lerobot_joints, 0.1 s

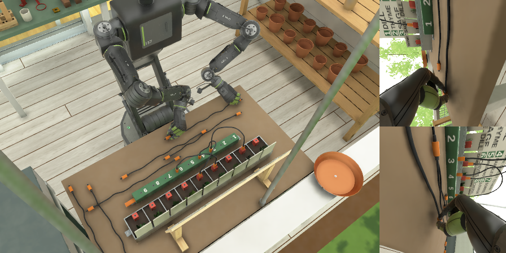R joints 80 6 -127 98 42 -107 89, 432 -140 824, 1 -77 -64, 100 0 2, 1, tips 16 36 124, 16 59 126, 7 45 63, -10 44 55, -22 42 50. L joints 73 40 -126 116 5 -96 71, 429 279 813, 21 74 -64, -96 26 -1, 0, tips 15 -36 124, 16 -59 126, 7 -43 71, -10 -40 63, -21 -39 57. Torso joints 442. Base. Camera 1141 -536 2206, -43 31 -85, 55 83 3
{"right_j1.pos": 80.1, "right_j2.pos": 6.0, "right_j3.pos": -126.9, "right_j4.pos": 98.2, "right_j5.pos": 41.6, "right_j6.pos": -107.3, "right_j7.pos": 89.4, "right_grip.pos": 1, "right_thumb_x.pos": 15.7, "right_thumb_y.pos": 35.7, "right_thumb_z.pos": 124.0, "right_index_x.pos": 15.9, "right_index_y.pos": 58.5, "right_index_z.pos": 125.9, "right_middle_x.pos": 6.8, "right_middle_y.pos": 44.8, "right_middle_z.pos": 62.7, "right_ring_x.pos": -10.0, "right_ring_y.pos": 43.5, "right_ring_z.pos": 55.5, "right_little_x.pos": -21.8, "right_little_y.pos": 42.1, "right_little_z.pos": 50.4, "left_j1.pos": 73.3, "left_j2.pos": 40.3, "left_j3.pos": -125.5, "left_j4.pos": 116.4, "left_j5.pos": 5.0, "left_j6.pos": -96.4, "left_j7.pos": 70.9, "left_grip.pos": 0, "left_thumb_x.pos": 14.6, "left_thumb_y.pos": -36.0, "left_thumb_z.pos": 124.0, "left_index_x.pos": 15.6, "left_index_y.pos": -58.7, "left_index_z.pos": 126.2, "left_middle_x.pos": 6.7, "left_middle_y.pos": -43.2, "left_middle_z.pos": 71.4, "left_ring_x.pos": -9.8, "left_ring_y.pos": -40.2, "left_ring_z.pos": 63.2, "left_little_x.pos": -21.0, "left_little_y.pos": -39.2, "left_little_z.pos": 56.8, "t1.pos": 442.3, "forward.pos": 0.0, "left.pos": 0.0, "turn_left.pos": 0.0}

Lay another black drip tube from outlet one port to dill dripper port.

{"right_j1.pos": 82.0, "right_j2.pos": 10.3, "right_j3.pos": -123.7, "right_j4.pos": 103.7, "right_j5.pos": 40.8, "right_j6.pos": -104.6, "right_j7.pos": 91.8, "right_grip.pos": 0, "right_thumb_x.pos": 17.8, "right_thumb_y.pos": 49.6, "right_thumb_z.pos": 119.0, "right_index_x.pos": 17.9, "right_index_y.pos": 44.9, "right_index_z.pos": 121.4, "right_middle_x.pos": 6.7, "right_middle_y.pos": 44.9, "right_middle_z.pos": 62.7, "right_ring_x.pos": -10.1, "right_ring_y.pos": 43.7, "right_ring_z.pos": 55.4, "right_little_x.pos": -22.1, "right_little_y.pos": 42.0, "right_little_z.pos": 50.1, "left_j1.pos": 75.5, "left_j2.pos": 44.7, "left_j3.pos": -122.7, "left_j4.pos": 120.1, "left_j5.pos": 7.8, "left_j6.pos": -90.4, "left_j7.pos": 71.1, "left_grip.pos": 0, "left_thumb_x.pos": 16.6, "left_thumb_y.pos": -51.0, "left_thumb_z.pos": 119.0, "left_index_x.pos": 18.6, "left_index_y.pos": -39.7, "left_index_z.pos": 119.2, "left_middle_x.pos": 6.7, "left_middle_y.pos": -43.2, "left_middle_z.pos": 68.4, "left_ring_x.pos": -9.8, "left_ring_y.pos": -40.3, "left_ring_z.pos": 60.9, "left_little_x.pos": -20.0, "left_little_y.pos": -39.2, "left_little_z.pos": 54.8, "t1.pos": 442.4, "forward.pos": 0.0, "left.pos": 0.0, "turn_left.pos": 0.0}
